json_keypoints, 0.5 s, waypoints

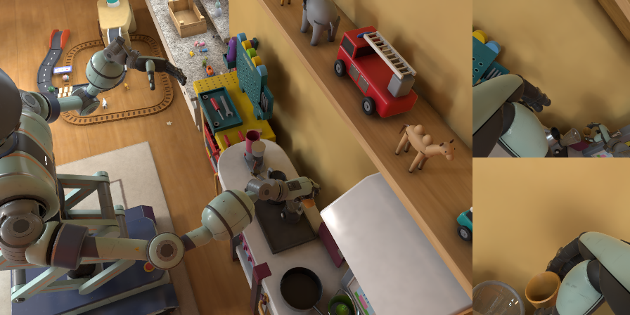R 844 -251 222, 39 -5 -92, 92 -4 39, 35, tips 15 20 124, 24 71 126, 6 70 125, -10 42 56. L 524 205 429, 18 -95 -25, -96 -23 17, 96, tips 15 12 123, 21 -106 124, 4 -106 125, -13 -107 122. Camera 407 -784 1318, 20 56 -80, 94 -35 0
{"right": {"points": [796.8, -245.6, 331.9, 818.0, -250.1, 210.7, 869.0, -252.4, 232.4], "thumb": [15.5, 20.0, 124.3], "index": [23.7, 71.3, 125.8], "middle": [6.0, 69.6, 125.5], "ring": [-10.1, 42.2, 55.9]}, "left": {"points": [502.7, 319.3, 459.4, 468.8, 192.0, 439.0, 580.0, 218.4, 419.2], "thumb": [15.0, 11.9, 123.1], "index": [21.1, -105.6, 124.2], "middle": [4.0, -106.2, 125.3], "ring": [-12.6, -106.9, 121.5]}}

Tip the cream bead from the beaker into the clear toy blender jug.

{"right": {"points": [799.4, -225.9, 324.8, 827.8, -248.7, 208.7, 865.2, -245.0, 224.2], "thumb": [16.2, 29.7, 122.8], "index": [22.9, 65.5, 124.7], "middle": [6.0, 65.1, 124.3], "ring": [-10.1, 42.2, 55.8]}, "left": {"points": [502.6, 319.2, 459.3, 468.7, 191.9, 439.0, 579.9, 218.4, 419.2]}}
